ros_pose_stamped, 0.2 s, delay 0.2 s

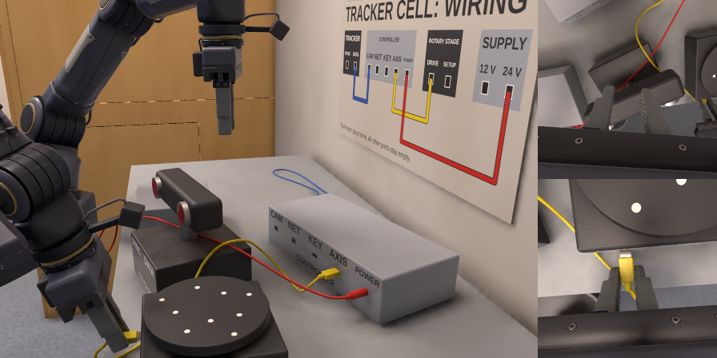R 541 -201 48, 28 19 -94, 57 -82 1, 15. L 572 60 273, 1 1 -100, 33 -94 0, 30. Base. Camera 900 -596 415, -35 89 -30, 93 36 0
right_pose: {position: {x: 0.5412, y: -0.2007, z: 0.0483}, orientation: {x: -0.940, y: -0.295, z: -0.164, w: 0.048}}
right_gripper: {position: 0.0149}
left_pose: {position: {x: 0.5721, y: 0.0604, z: 0.2733}, orientation: {x: -0.986, y: -0.168, z: -0.007, w: 0.002}}
left_gripper: {position: 0.0299}
base: {forward: 0.0000, left: 0.0000, turn_left: 0.000}

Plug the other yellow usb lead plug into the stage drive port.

right_pose: {position: {x: 0.5525, y: -0.1930, z: 0.0486}, orientation: {x: -0.940, y: -0.294, z: -0.165, w: 0.049}}
right_gripper: {position: 0.0000}
left_pose: {position: {x: 0.5718, y: 0.0600, z: 0.2735}, orientation: {x: -0.986, y: -0.168, z: -0.006, w: 0.002}}
base: {forward: -0.0001, left: -0.0001, turn_left: -0.001}
